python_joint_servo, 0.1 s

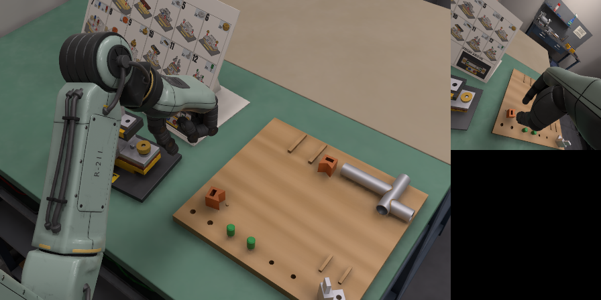R joints -11 6 122 -24 -99 30, 561 23 197, -1 -2 -100, 87 -50 0, 10, tips 20 35 149, 21 77 150, 8 52 90, -13 48 79. Torso joints 807. Base. Camera 15 -265 819, 64 25 -73, 36 -93 -1
arm.servo_j([-0.189, 0.112, 2.138, -0.420, -1.722, 0.526])
arm.gripper.move(0.010)
arm.move_thumb(0.020, 0.035, 0.149)
arm.move_index(0.021, 0.077, 0.150)
arm.move_middle(0.008, 0.052, 0.090)
arm.move_ring(-0.013, 0.048, 0.079)
torso.move(0.807)
base.move(0.000, 0.000, 0.000)

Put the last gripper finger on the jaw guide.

arm.servo_j([-0.089, 0.054, 2.169, -0.418, -1.697, 0.538])
arm.gripper.move(0.011)
arm.move_middle(0.007, 0.053, 0.089)
arm.move_ring(-0.014, 0.049, 0.079)
